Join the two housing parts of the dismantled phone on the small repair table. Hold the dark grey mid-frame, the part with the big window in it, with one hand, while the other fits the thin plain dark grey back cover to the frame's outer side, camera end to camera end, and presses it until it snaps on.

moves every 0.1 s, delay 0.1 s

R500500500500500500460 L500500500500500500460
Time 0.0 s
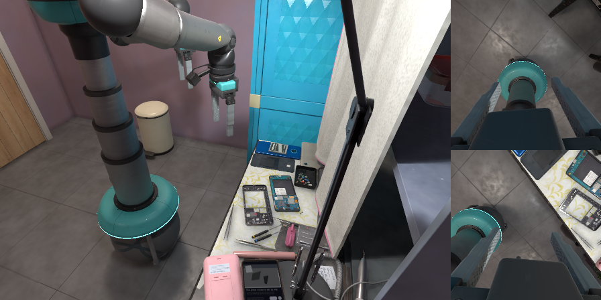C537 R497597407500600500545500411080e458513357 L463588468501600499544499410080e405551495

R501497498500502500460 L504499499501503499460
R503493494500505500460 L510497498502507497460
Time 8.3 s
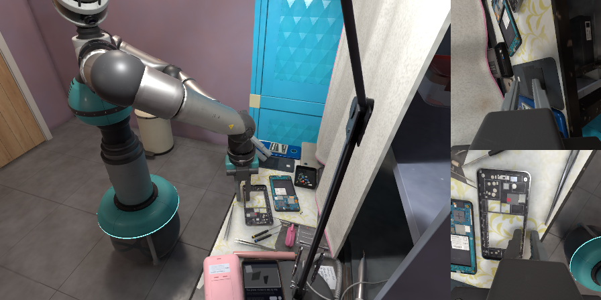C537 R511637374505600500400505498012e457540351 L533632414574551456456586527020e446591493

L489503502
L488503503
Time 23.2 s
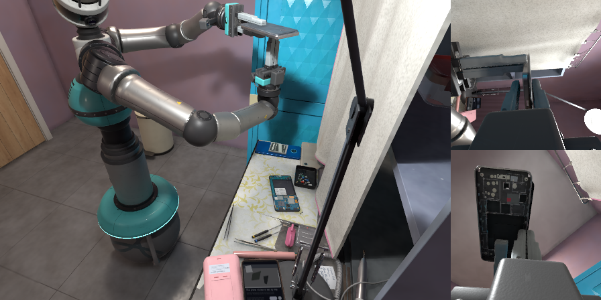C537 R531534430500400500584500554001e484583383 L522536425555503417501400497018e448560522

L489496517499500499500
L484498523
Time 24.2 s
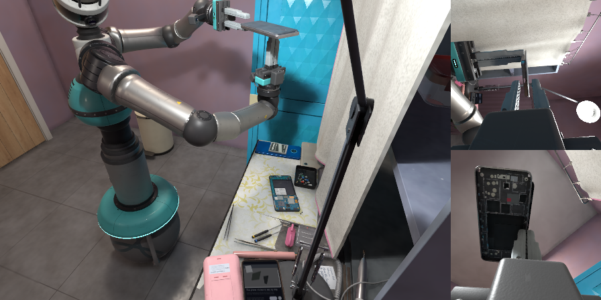C537 R531534430500400500584500554001e484583383 L515534437555501417500400498018e442563533

L515501476500501500500e513495479
L515500478500501500500e513492478
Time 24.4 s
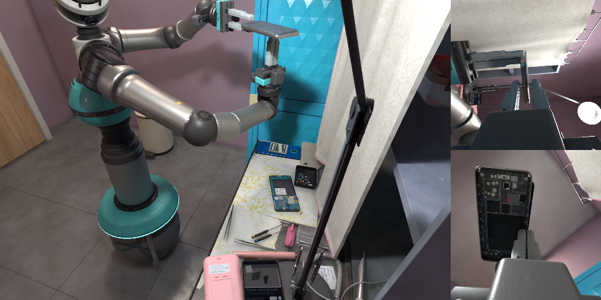C537 R531534430500400500584500554001e484583383 L518535431554502416500400498018e445562528

L514500478501501501500
L513502480501501501500
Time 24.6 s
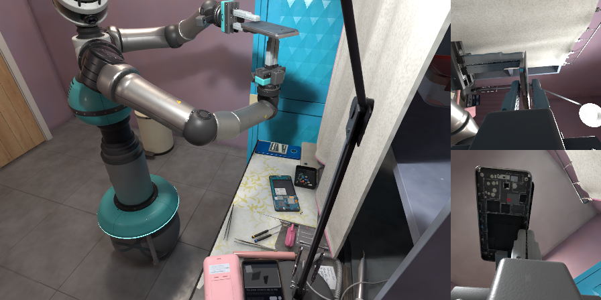C537 R531534430500400500584500554001e484583383 L521535427553503415501400497018e447561523

L509503488
L503505497
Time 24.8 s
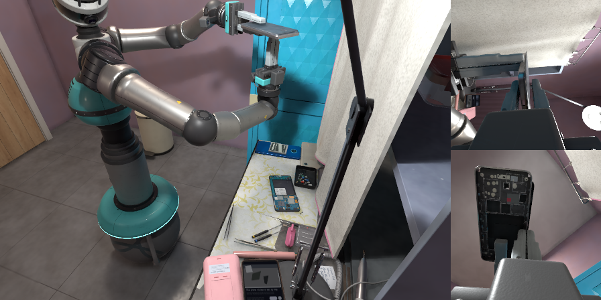C537 R531534430500400500584500554001e484583383 L523535423553503415501400497018e449561520

L500503500501500500500
L500501500
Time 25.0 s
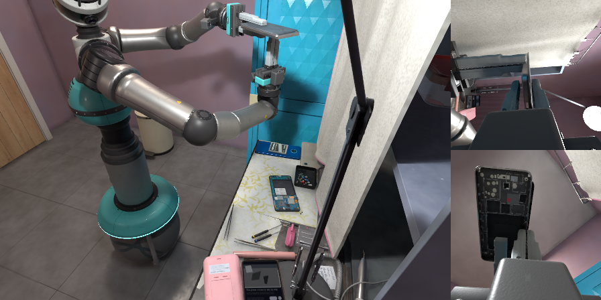C537 R531534430500400500584500554001e484583383 L523536423553503415501400497018e449561520

hold
L499500500
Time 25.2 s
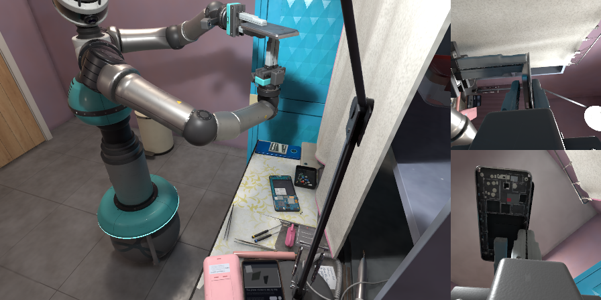C537 R531534430500400500584500554001e484583383 L523536423553504415501400496018e449561520

hold
L499500499
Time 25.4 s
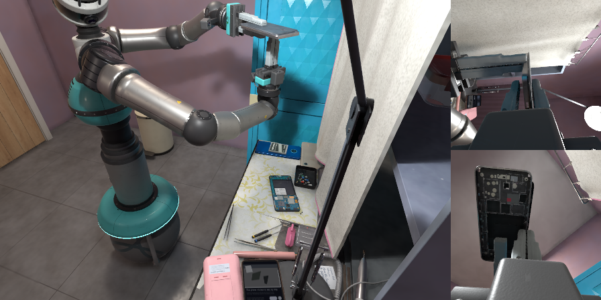C537 R531534430500400500584500554001e484583383 L523536423553504415501400496018e449561520

hold
hold
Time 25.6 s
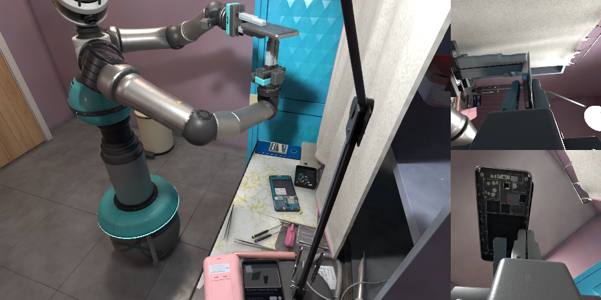C537 R531534430500400500584500554001e484583383 L523536423553504415501400496018e449561520

L499498500499500500500
L499495500498500499500
hold
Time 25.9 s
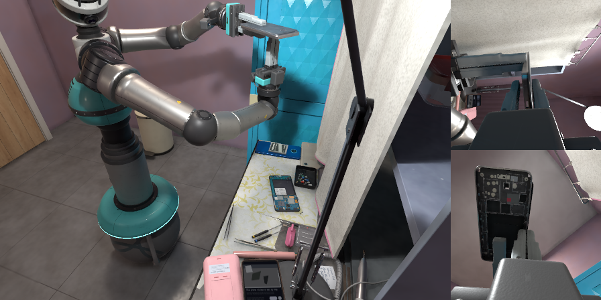C537 R531534430500400500584500554001e484583383 L522535423553503415501400497018e449561520

hold
hold
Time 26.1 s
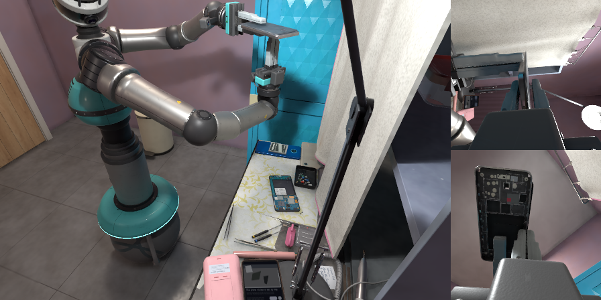C537 R531534430500400500584500554001e484583383 L522535423553502415500400498018e449561520

L505500493
L510500486
